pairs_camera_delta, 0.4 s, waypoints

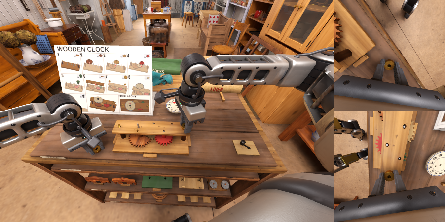R 65 52 444, 0 71 71, -29 -68 68, 25. L -259 139 471, 0 71 71, -79 43 -43, 25. Base. Head -23 45. Camera 465, 0 -71 -71

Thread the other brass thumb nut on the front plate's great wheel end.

R: position x=+0 y=+0 z=+0 grip=-9 | L: position x=+0 y=-9 z=-8 rotation rx=+0.0 ry=-1.2 rz=-1.2 grip=-25 | base forward=+0 left=+0 turn_left=+0.0 | head pan=+0.1 tilt=+0.0
